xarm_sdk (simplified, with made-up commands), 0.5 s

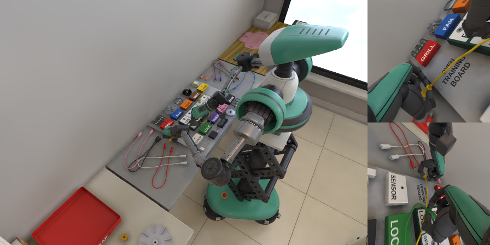R 367 135 886, 20 -3 -98, 59 80 10, 1, tips 18 35 106, 20 58 107, 7 45 63, -10 43 56, -22 42 51. L 437 286 835, 3 6 -100, -94 35 -1, 1, tips 18 -35 106, 18 -58 108, 7 -45 63, -10 -43 56, -22 -42 51. Base. Camera -98 951 1942, 37 -55 -75, -83 -56 0
right.set_servo_cartesian([366.5, 134.5, 886.0, 174.2, 10.3, 142.3])
right.set_gripper_position(13)
right.move_thumb(18.0, 34.9, 105.6)
right.move_index(19.7, 58.2, 107.4)
right.move_middle(6.5, 44.6, 62.9)
right.move_ring(-10.4, 42.5, 55.8)
right.move_little(-22.0, 42.0, 50.9)
left.set_servo_cartesian([437.0, 286.0, 835.3, -179.6, 3.8, -110.3])
left.set_gripper_position(11)
left.move_thumb(17.9, -35.4, 105.8)
left.move_index(18.3, -58.3, 107.6)
left.move_middle(6.7, -45.0, 62.6)
left.move_ring(-9.8, -42.8, 56.1)
left.move_little(-21.8, -41.7, 50.9)
base.move(0.0, 0.0, 0.0)

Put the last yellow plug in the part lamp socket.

right.set_servo_cartesian([351.2, 131.2, 894.1, 171.9, -8.5, 131.0])
right.set_gripper_position(0)
right.move_thumb(19.0, 44.3, 101.1)
right.move_index(20.7, 48.3, 101.8)
right.move_middle(6.5, 44.7, 62.9)
right.move_ring(-10.6, 42.8, 55.4)
right.move_little(-21.3, 41.1, 51.5)
left.set_servo_cartesian([437.0, 286.1, 835.4, -179.6, 3.8, -110.3])
left.set_gripper_position(2)
left.move_thumb(18.9, -43.7, 102.4)
left.move_index(20.5, -47.6, 101.5)
left.move_middle(6.7, -45.1, 62.5)
left.move_ring(-9.9, -43.0, 56.1)
left.move_little(-21.5, -41.7, 50.8)
base.move(0.1, 0.1, 0.0)
